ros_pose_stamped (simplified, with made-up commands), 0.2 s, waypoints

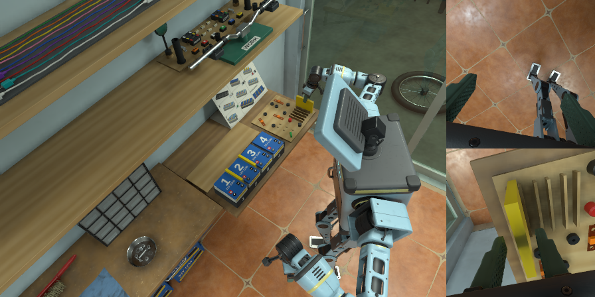R 164 -662 118, 15 -9 -98, 55 84 1, 36. L 313 381 229, 0 0 -100, 15 -99 0, 104. Base. Camera 357 728 1474, 17 -59 -79, -98 -10 -14
right_pose: {position: {x: 0.1643, y: -0.6617, z: 0.1182}, orientation: {x: 0.286, y: 0.954, z: -0.019, w: 0.085}}
right_gripper: {position: 0.0361}
left_pose: {position: {x: 0.3125, y: 0.3806, z: 0.2293}, orientation: {x: 0.997, y: 0.077, z: 0.000, w: 0.000}}
left_gripper: {position: 0.1039}
base: {forward: 0.0000, left: 0.0000, turn_left: 0.000}

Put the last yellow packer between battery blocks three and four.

right_pose: {position: {x: 0.1653, y: -0.6617, z: 0.1138}, orientation: {x: 0.286, y: 0.954, z: -0.020, w: 0.085}}
left_pose: {position: {x: 0.3125, y: 0.3808, z: 0.2293}, orientation: {x: 0.997, y: 0.077, z: 0.001, w: 0.000}}
base: {forward: 0.0001, left: 0.0000, turn_left: 0.000}
